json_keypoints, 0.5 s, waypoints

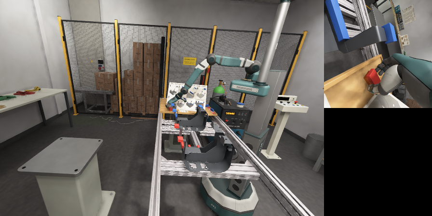R 616 358 44, 36 -23 -90, 41 91 -7, 42, tips 15 18 125, 22 75 125, 4 75 125. Base. Camera -321 1325 517, 70 -63 -34, -65 -75 5
{"arm": {"points": [572.9, 385.9, 152.3, 603.4, 329.6, 46.2, 629.1, 385.8, 41.9], "thumb": [15.4, 18.2, 124.6], "index": [21.5, 75.1, 125.3], "middle": [3.6, 75.2, 125.4]}, "base": [0.0, 0.0, 0.000]}

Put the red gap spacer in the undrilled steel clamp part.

{"arm": {"points": [573.1, 385.3, 150.8, 605.5, 334.7, 43.8, 627.0, 380.8, 40.6], "thumb": [15.4, 29.2, 122.6], "index": [20.5, 69.1, 124.3], "middle": [4.6, 72.2, 124.4]}, "base": [0.1, 0.0, -0.001]}
